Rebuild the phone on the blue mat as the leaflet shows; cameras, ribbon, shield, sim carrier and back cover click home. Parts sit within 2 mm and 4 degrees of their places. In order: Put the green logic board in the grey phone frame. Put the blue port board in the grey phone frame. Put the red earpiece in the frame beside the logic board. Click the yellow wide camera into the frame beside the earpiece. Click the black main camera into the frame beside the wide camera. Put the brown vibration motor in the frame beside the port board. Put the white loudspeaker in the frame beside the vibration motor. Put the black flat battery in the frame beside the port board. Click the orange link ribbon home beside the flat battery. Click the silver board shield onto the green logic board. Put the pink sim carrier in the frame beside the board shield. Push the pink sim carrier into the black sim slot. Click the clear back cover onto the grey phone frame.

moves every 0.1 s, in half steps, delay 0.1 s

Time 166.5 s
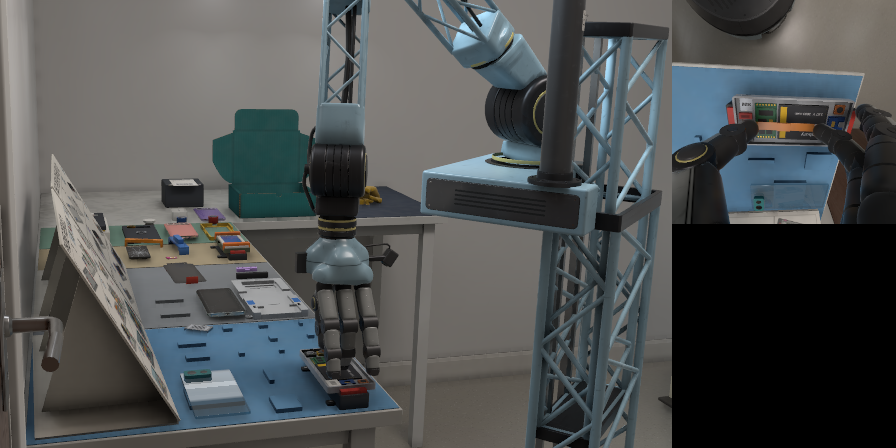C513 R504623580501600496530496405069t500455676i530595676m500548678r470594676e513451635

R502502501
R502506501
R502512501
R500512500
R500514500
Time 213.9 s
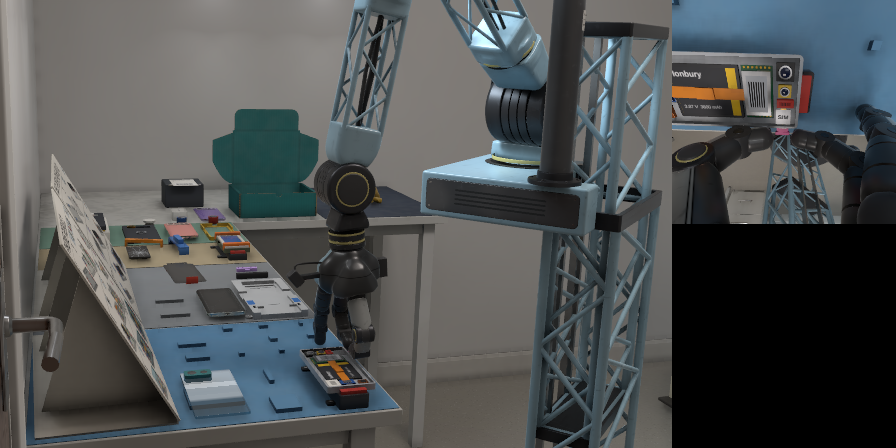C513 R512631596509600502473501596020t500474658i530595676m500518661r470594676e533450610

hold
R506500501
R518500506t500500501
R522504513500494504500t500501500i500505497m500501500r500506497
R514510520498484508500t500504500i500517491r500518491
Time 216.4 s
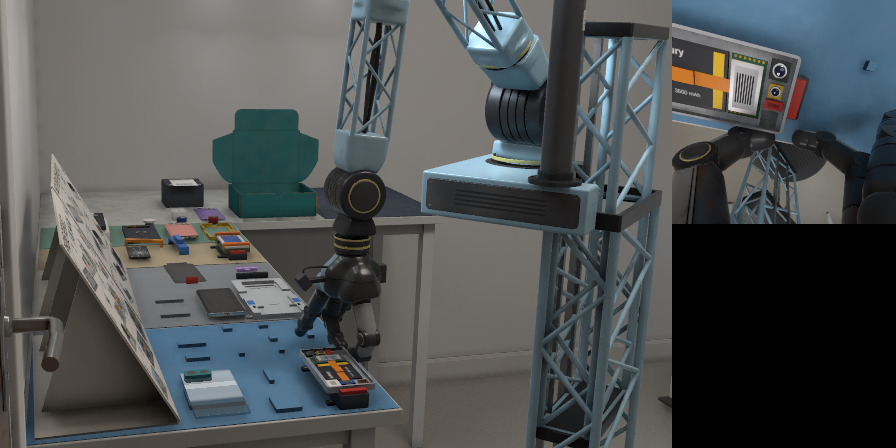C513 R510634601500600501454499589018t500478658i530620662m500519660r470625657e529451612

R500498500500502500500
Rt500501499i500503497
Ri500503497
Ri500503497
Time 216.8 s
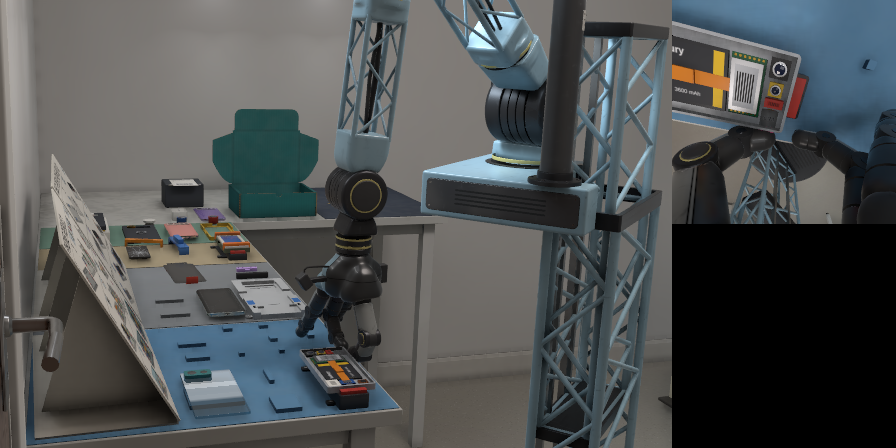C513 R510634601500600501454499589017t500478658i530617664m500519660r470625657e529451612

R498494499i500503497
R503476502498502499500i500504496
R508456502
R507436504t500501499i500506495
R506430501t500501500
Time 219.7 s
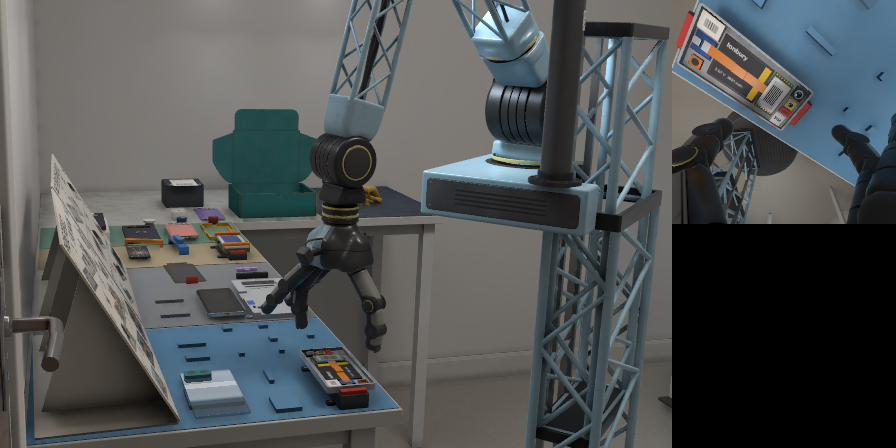C513 R502621594500600501411500545119t500426676i530625657m500568678r470625657e534443619

R469498473500422500500t500507500m500488500
R470500476500422500500t500508499m500488500
R471500478500420500500t500508499m500489500
R473500479500420500500t500508500m500489500
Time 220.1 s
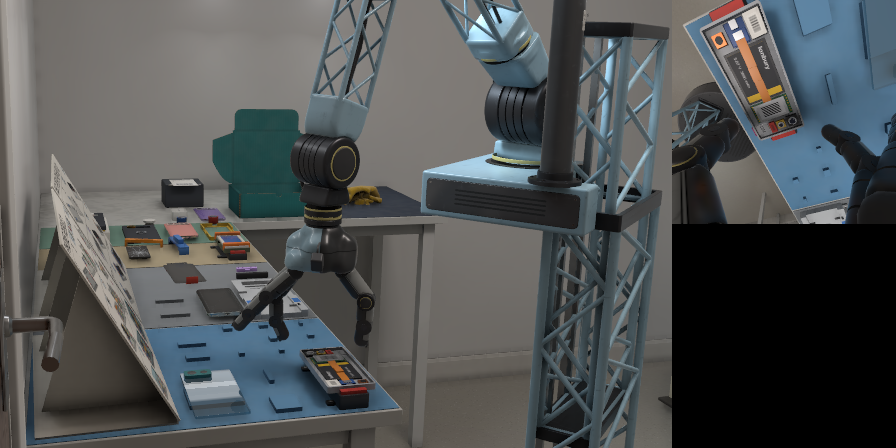C513 R496621589500600501400500490096t500434676i530625657m500554678r470625657e528445622

R473500479500420500500t500509500m500489500
R473500479500422500500t500509500m500495500
R473500479500420500500t500510500m500495500
R474500480500420500500t500510500m500496500
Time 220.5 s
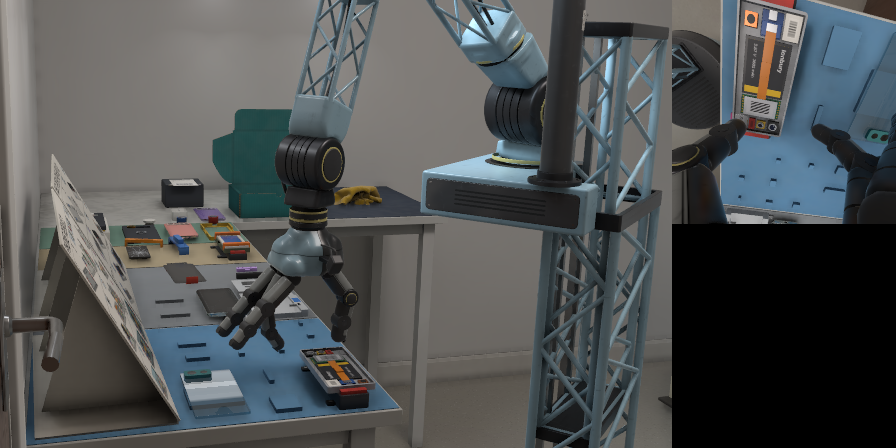C513 R490621585500600501421501438078t500444676i530625657m500545678r470625657e521448627

R474500480499420502500t500510500
R474500480500422500500t500510500
R474500480500420500500t500502500i500499501m500494500r500499501
R472500481500420500500t500501500i500501500m500499500r500500499
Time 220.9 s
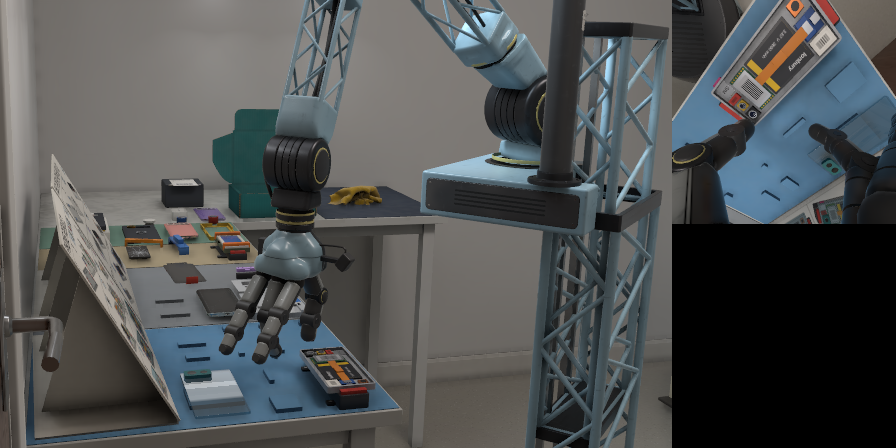C513 R486621581500600501460501409065t500453676i530625657m500542678r470625657e513452633

R474500480500420500500t500502500r500500499
R475500479500420500500t500504500r500501499
R475498479500420500500
R474500480500420500500
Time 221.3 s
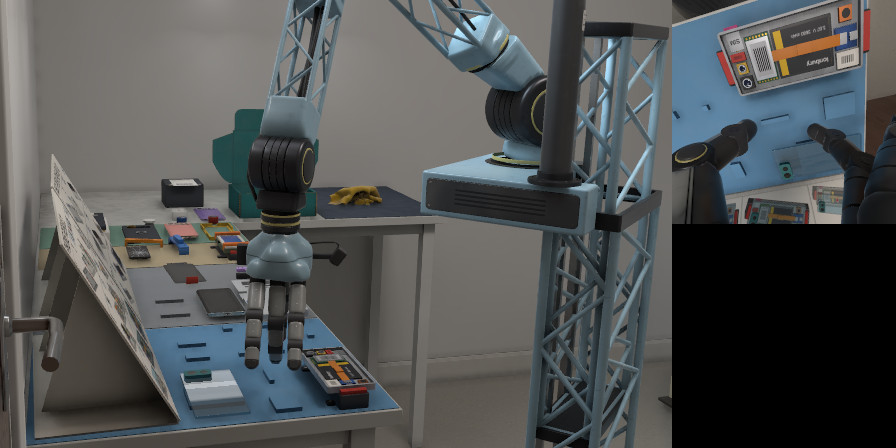C513 R480621576500600501523501403061t500456676i530624657m500540678r470625656e505457639

R473500479500420500500e458536536
R473502479500420500500e457540535
R471500478500422500500
R472500477500422500500
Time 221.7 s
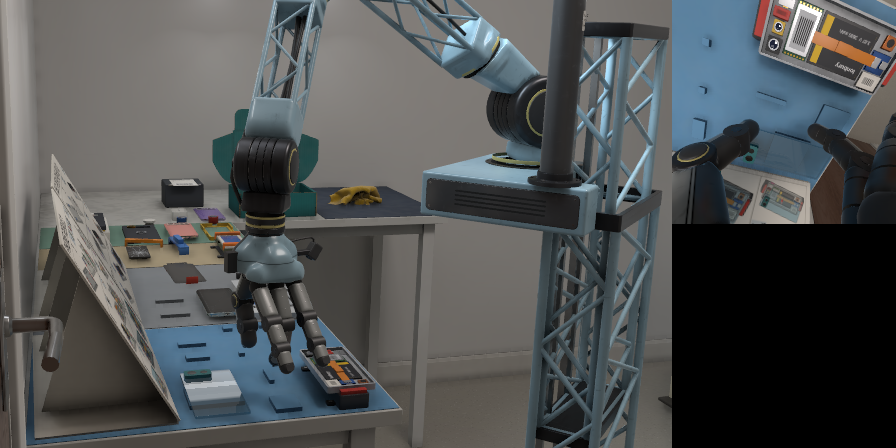C513 R474621572500600501571501430060t500456676i530624658m500541678r470625657e497465646

R472502477500420500500
R469504477500420500500
R466504475499422502500
R467506474499424502500
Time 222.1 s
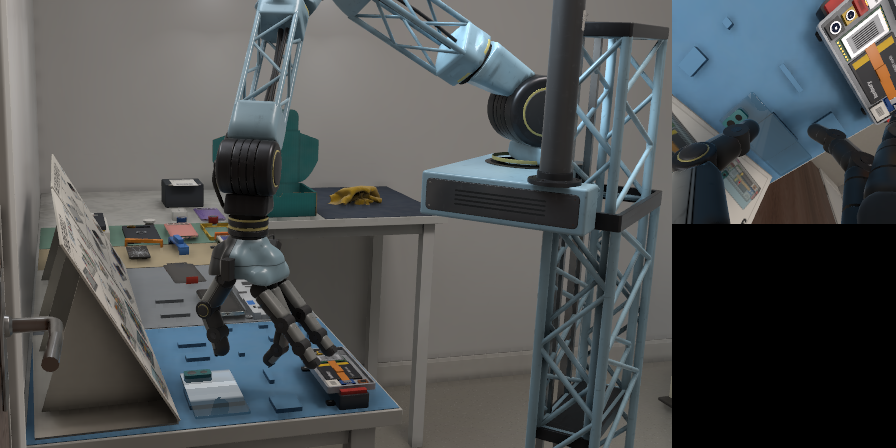C513 R469621568500600501596500471060t500457676i530624658m500541678r470625657e490474650

R469510473500430500500
R472512477500438500500
R474514480500450500500
R480514483499460502500
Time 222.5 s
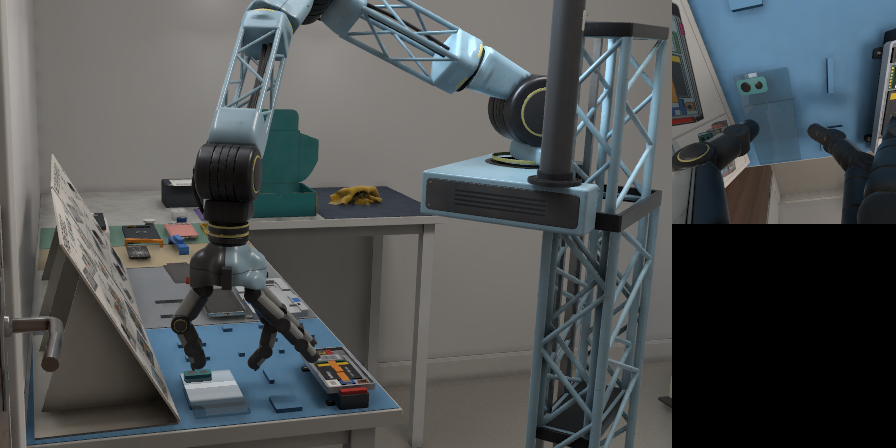C513 R463623563500600501598500519060t500457676i530624658m500541678r470625657e485483651

R487514490499472502500
R492512493499482502500
R499508497500490500500
hold
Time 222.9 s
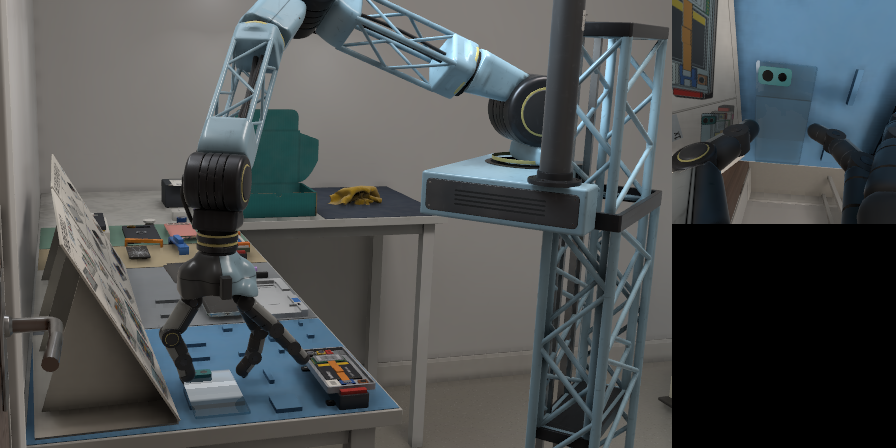C513 R460626561500600500593500536060t500457676i530624658m500541678r470625657e483487651

hold
hold
hold
hold
R500500500500504500500
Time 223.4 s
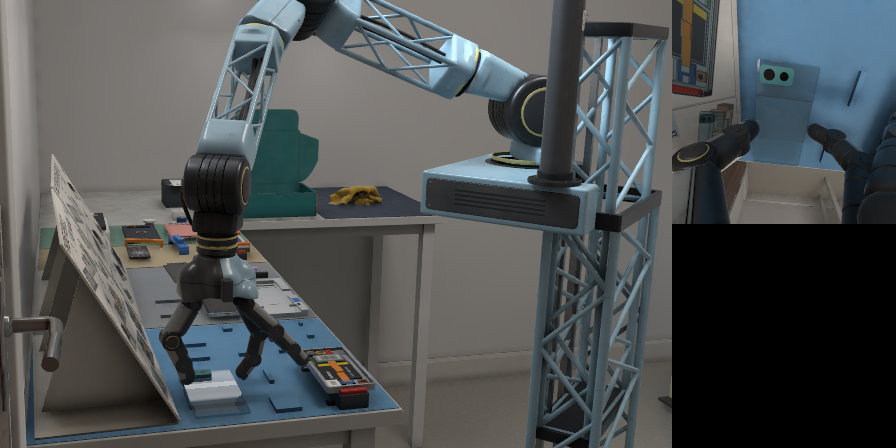C513 R460626561500600500593500537060t500457676i530624658m500541678r470625657e483487651

R500506500499512502500
R501510498499516502500
R501512498500510500500
R500512500
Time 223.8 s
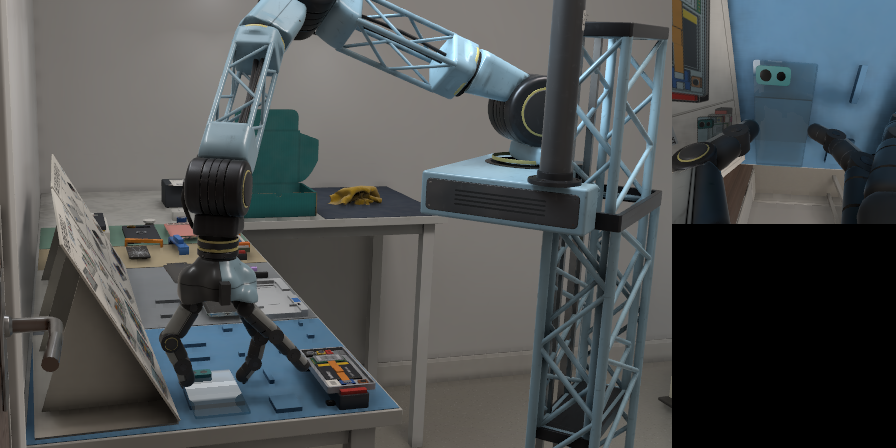C513 R461628560500600500596500530060t500457676i530624658m500541678r470625657e483487649

R499512502
R500512500
R500510500
R500512500
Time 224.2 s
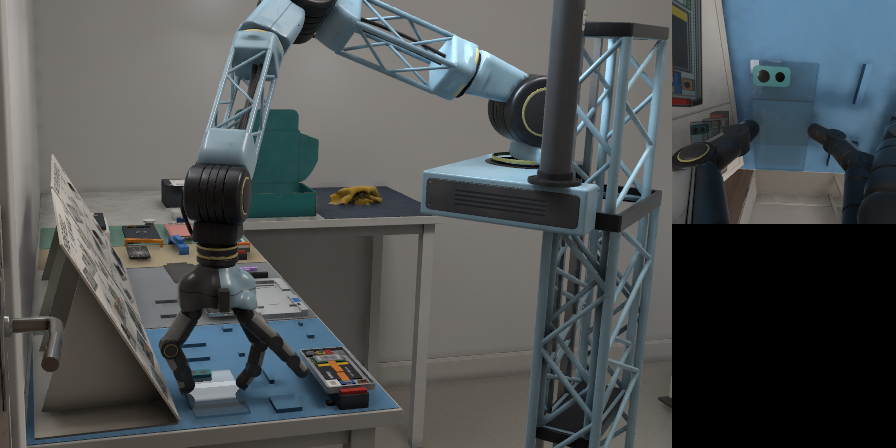C513 R460631560500600500595500530060t500457676i530624658m500541678r470625657e483489649

R500500500
R502498501
hold
hold
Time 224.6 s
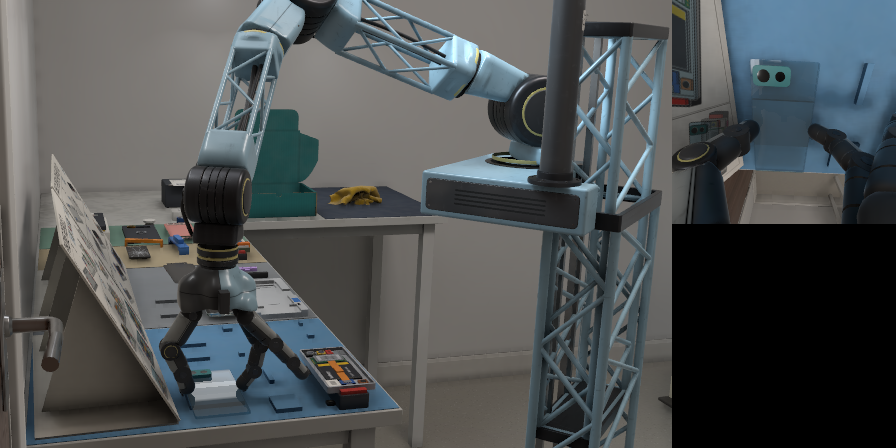C513 R461630560500600500595500530061t500457676i530624658m500541678r470625657e483489648

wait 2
Rt500501500m500499500
Rt500505500m500496500
Rm500495500
Rt500505500m500495500
Rt500505500m500495500
Rt500505500m500495500
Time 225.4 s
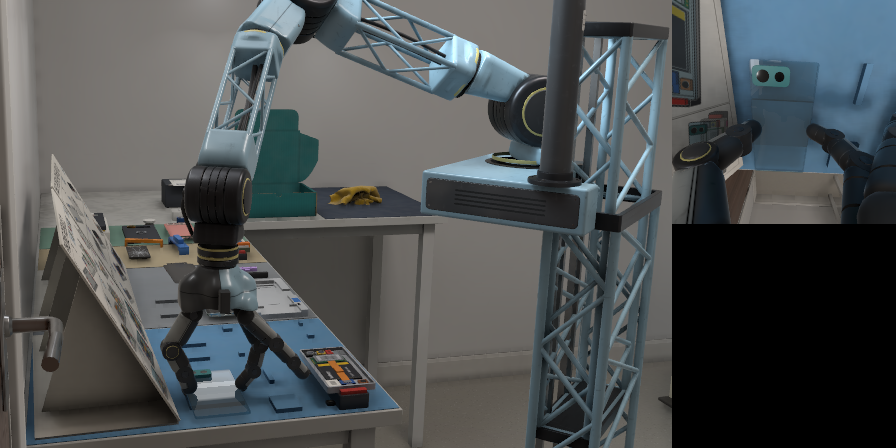C513 R461630560500600500595500530054t500461676i530624658m500538678r470625657e483489649

Rt500501500m500495500
hold
Rm500495500
Rm500495500
Rt500504499m500496499r500499501
Rt500508498i500497502m500490497r500494505
Rt500511497i500493506m500484496r500493506
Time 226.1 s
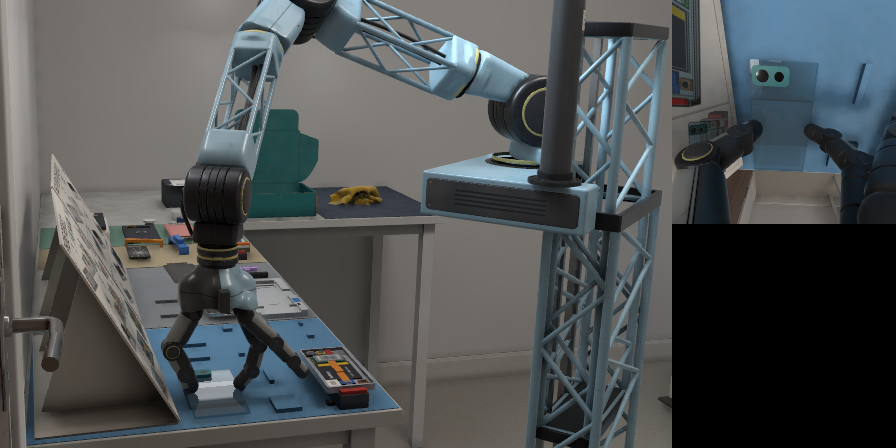C513 R461630560500600500595500530051t500461676i530623659m500536678r470623658e483489649

R500496500t500511497i500491508r500493506
R500490500i500493506r500492506
R500480500i500494504r500492506
R500474500t500511498i500495504r500492506
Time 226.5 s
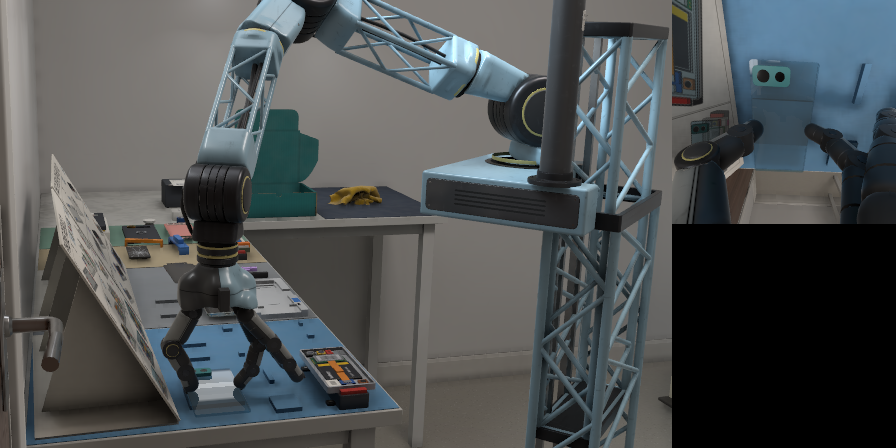C513 R461628560500600500595500530051t500462676i530610669m500537678r470613667e483488649

R500470500r500492505
R502470501r500492505
R501478503r500493504
Ri500499500r500493504
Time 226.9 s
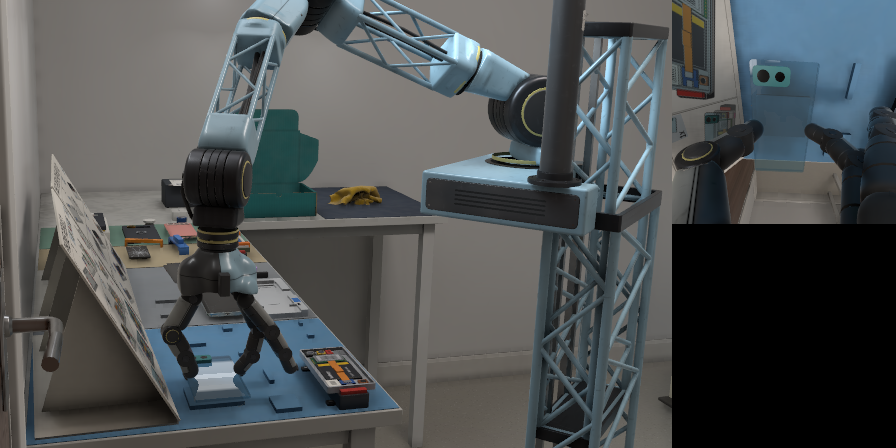C513 R461623560500600500595500530051t500462676i530609670m500537678r470605672e484484650

hold
R501500498i500497502r500496502
Ri500494503r500497501
hold
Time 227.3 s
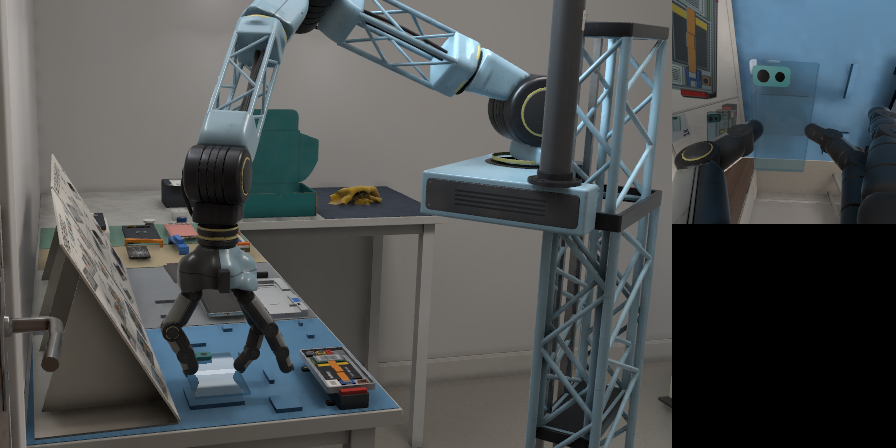C513 R461623560500600500595500530051t500462676i530605672m500537678r470599675e484484650

Ri500497502r500497501
R505486503i500496502r500497501
R515470506
R536458514i500499500
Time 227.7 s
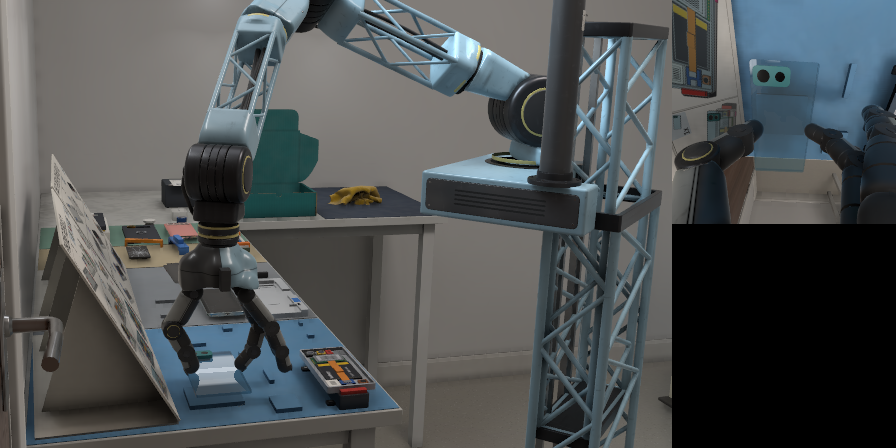C513 R462620561500600500595500530051t500462676i530599675m500537678r470595676e485482651

R557458521i500499500
R584468530i500498501
R602478539
R614492543i500497501
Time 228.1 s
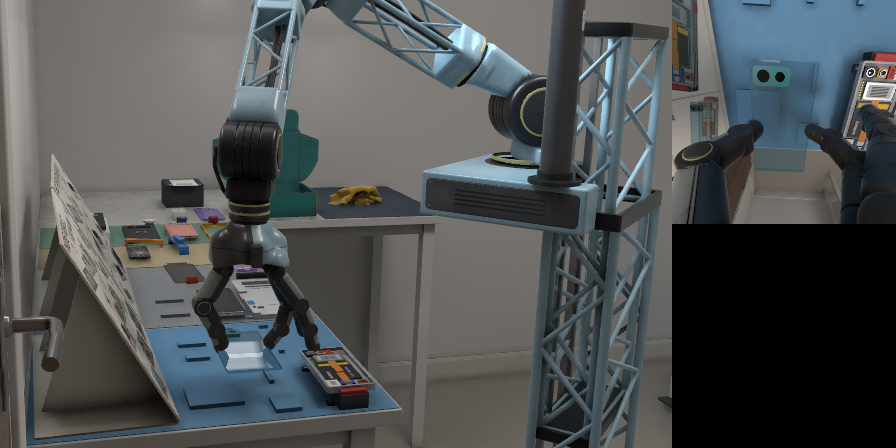C513 R480614567499600500595501530051t500462676i530597676m500537678r470595676e491470654

R615500541499502497500e530452508
R607512539e523466500
R593520535e519476490
R571528525e511490481
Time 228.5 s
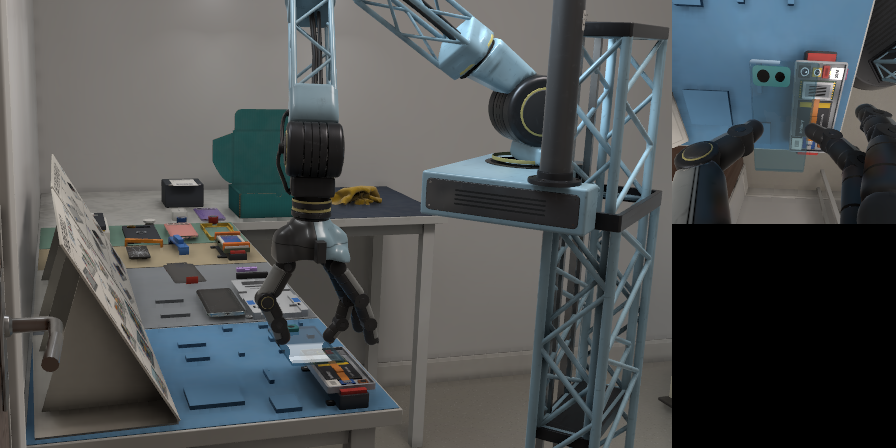C513 R498616574499600499596501529051t500462676i530595676m500537678r470595676e497461654

R553536517
R532536512
R517530507
R505516503
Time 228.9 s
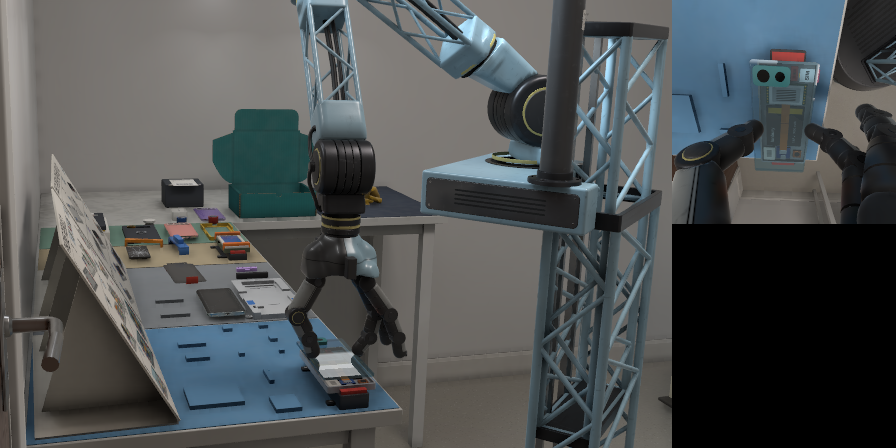C513 R505622577500600500596500529051t500462676i530595676m500537678r470595676e497462649

R502506501
hold
hold
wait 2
R502500501
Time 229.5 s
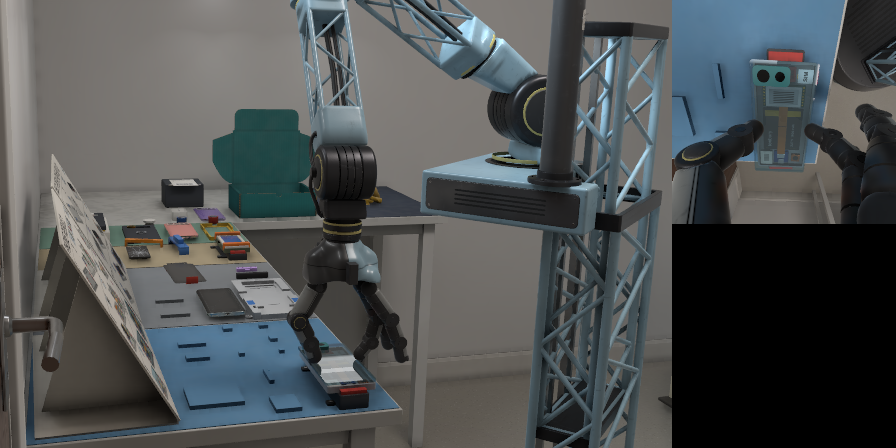C513 R506623577500600500596500529051t500462676i530595676m500537678r470595676e497463649

R503502502500498500500
R502506501
R500510500
R499512502
R500512500
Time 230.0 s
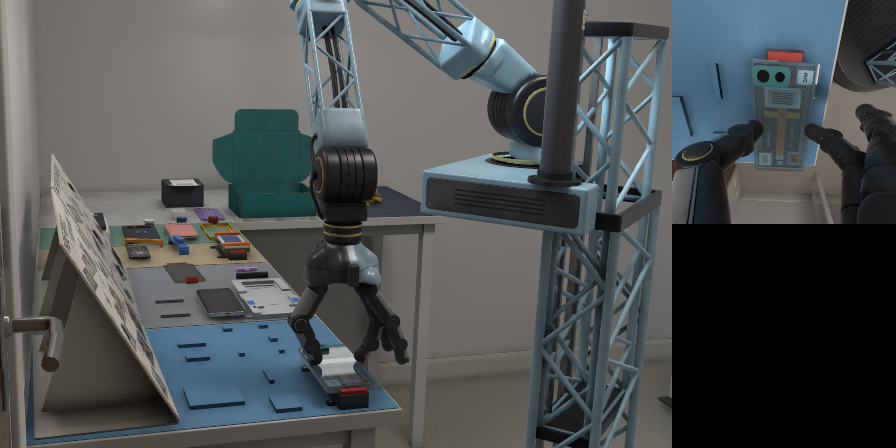C513 R506624577500600500595500530051t500462676i530595676m500537678r470595676e497464648

R500516500
R500522500
R500526500
R498500499
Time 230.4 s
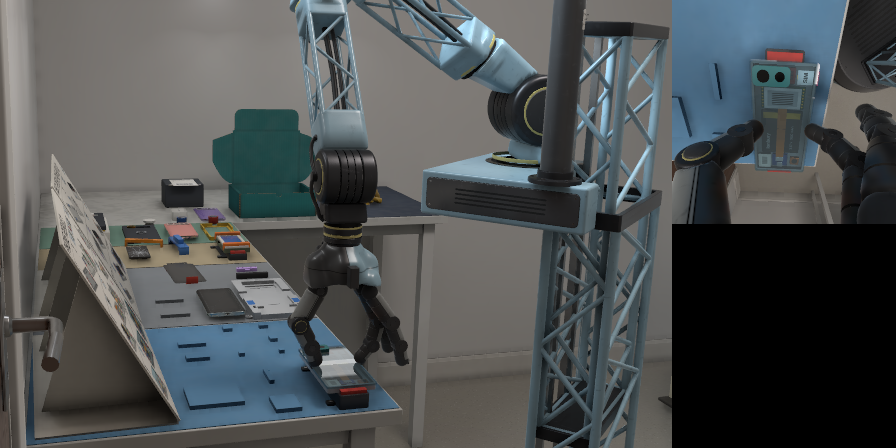C513 R506625577500600500595500530052t500462676i530595676m500537677r470595676e496464648

hold
hold
hold
hold
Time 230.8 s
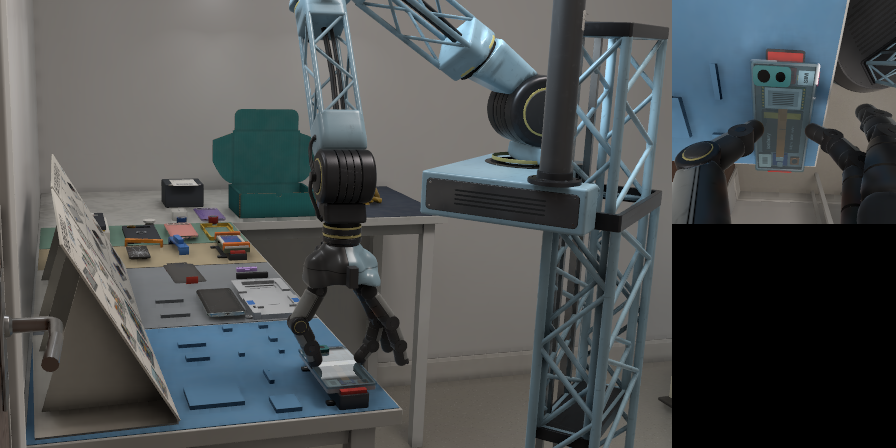C513 R506625577500600500595500530051t500462676i530595676m500537678r470595676e497464648

hold
R500500500500500500500
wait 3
Ri500499500
Rt500509498i500503499m500485497r500503499
Rt500503499i500515492m500493498r500515492
Rt500497500i500521487m500501500r500523486
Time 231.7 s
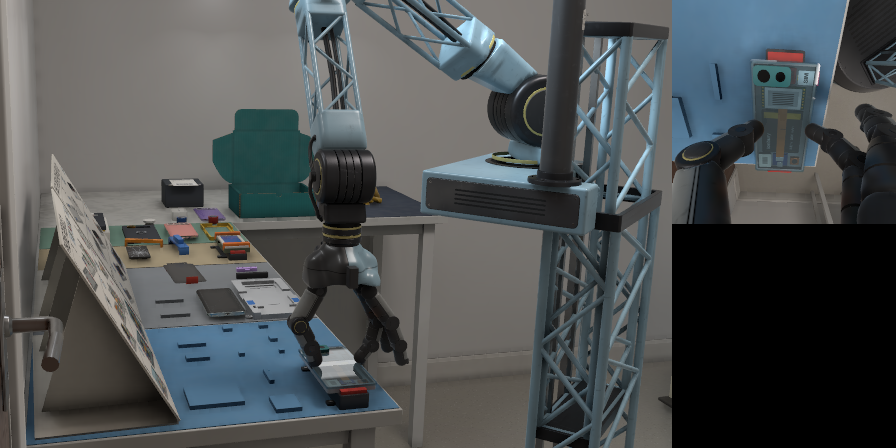C513 R506625577501600500595499530051t500462676i530600674m500537678r470600674e496464648

R502500501499500502500t500495500i500521486m500503500r500521486
Rt500494500i500515489m500504500r500515489
Rm500504500r500509492
Rt500498500i500506496
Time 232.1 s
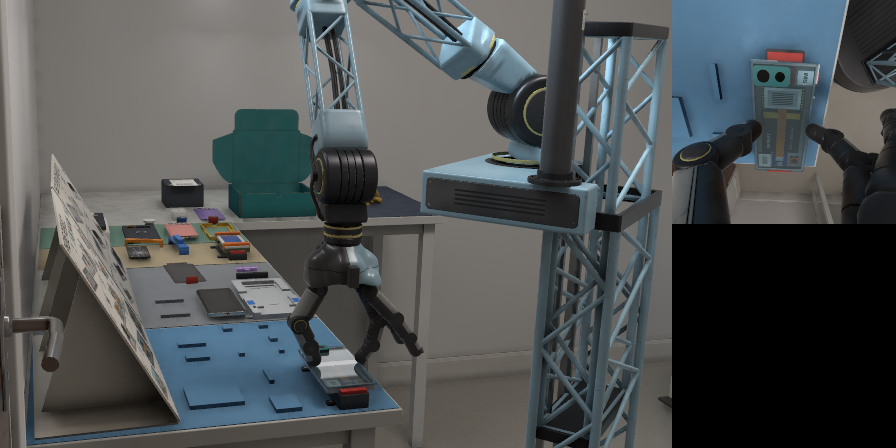C513 R506625577500600500595500530058t500458676i530620660m500540678r470621660e497463648

Ri500504497m500501500r500503498
R500496500
R500490500
R500482500t500496500m500504500
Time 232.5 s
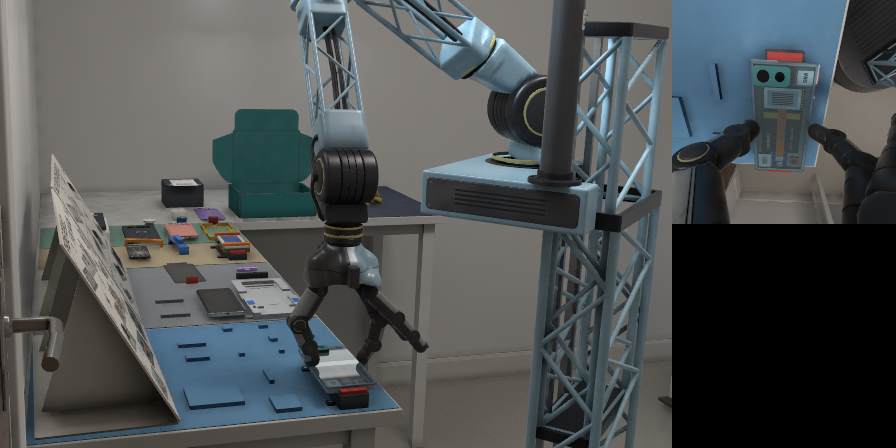C513 R506624577500600500595500530060t500457676i530624657m500541678r470625656e497463648

R500474500t500492500m500507500
R500464500t500489500m500510500
R502456501t500488500m500511500
R502442501t500488500m500512500
